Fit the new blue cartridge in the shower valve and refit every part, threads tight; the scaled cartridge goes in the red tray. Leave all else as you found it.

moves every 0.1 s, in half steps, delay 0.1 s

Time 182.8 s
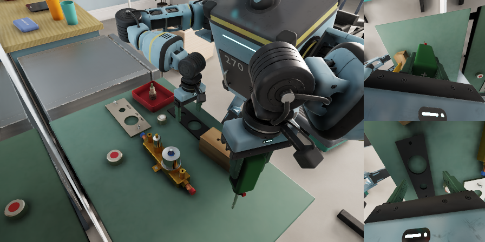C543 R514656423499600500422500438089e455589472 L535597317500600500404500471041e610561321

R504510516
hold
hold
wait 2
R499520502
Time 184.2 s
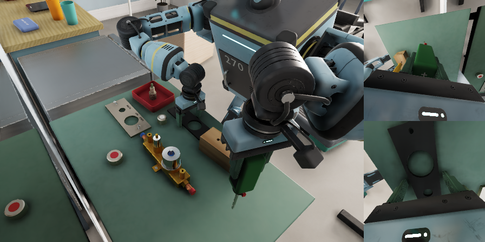C543 R514668427500600500422500438088e455598474 L535597317500600500404500471041e610561321

hold
hold
hold
R500500500498500499493
R500500500498500499504
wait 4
R500476500
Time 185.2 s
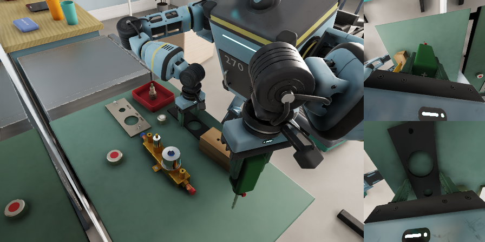C543 R514668427500600500422500438072e455598474 L535597317500600500404500471041e610561321

R499450498e498466499
R497424489e497446495
R492408475e500440492
R485408458e504442487
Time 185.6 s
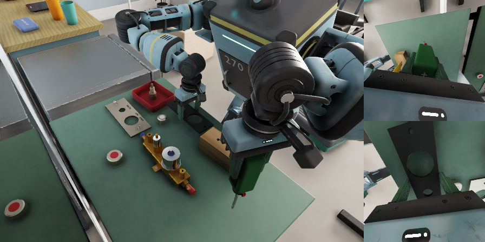C543 R513653424500600500422499438072e455588473 L535597317500600500404500471041e610561321

R478416444e507450481
R471430432e511464474
R466442420e515470467
R464458413500500500500e520478458
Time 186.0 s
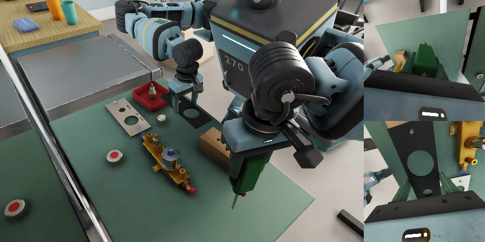C543 R507637409500600500422500438072e457579468 L535597317500600500404500471041e610561321

R464470407500500500500e524484451
R462482406
R460492406
R460504406
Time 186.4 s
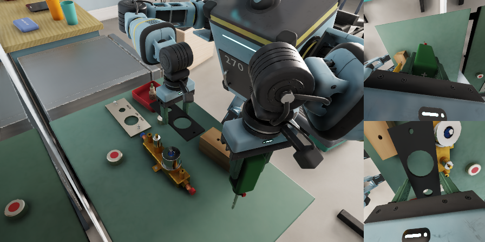C543 R500633391500600501422501438072e461577459 L535597317500600500404500471041e610561321

R465516411
R473526434
R482530462
R492520485
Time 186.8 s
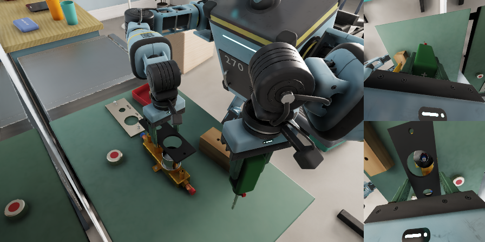C543 R493636374500600500422500438072e469580448 L535597317500600500404500471041e610561321

hold
R500500500
hold
R500502500
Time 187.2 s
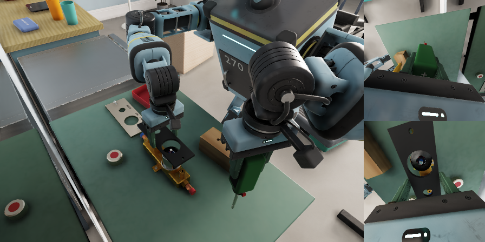C543 R493638373500600500422500438072e469581447 L535597317500600500404500471041e610561321

R500512500
R500524500
R500532500
R500534500
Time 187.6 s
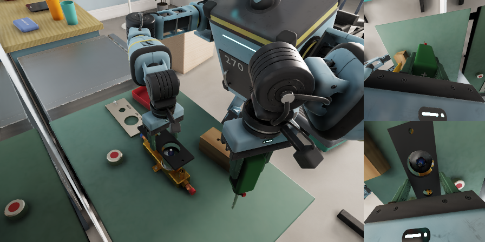C543 R493643373500600500422500438072e469584446 L535597317500600500404500471041e610561321

R500534500
R499534502
R499532502
R500526500
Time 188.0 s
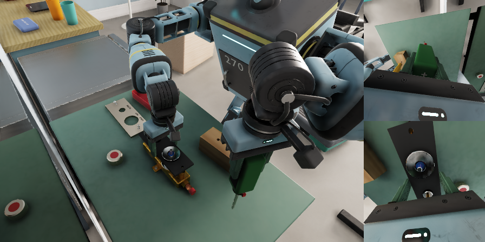C543 R493650373500600500422500438072e469587446 L535597317500600500404500471041e610561321

R500516500
hold
hold
hold
R500500500
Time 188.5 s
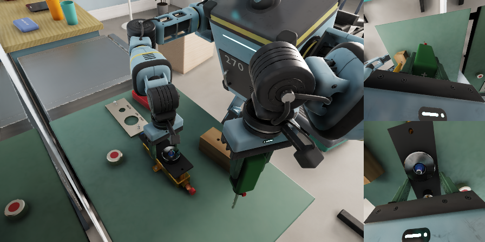C543 R493652373500600500422500438072e470589446 L535597317500600500404500471041e610561321

hold
hold
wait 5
R500500500500500500516
hold
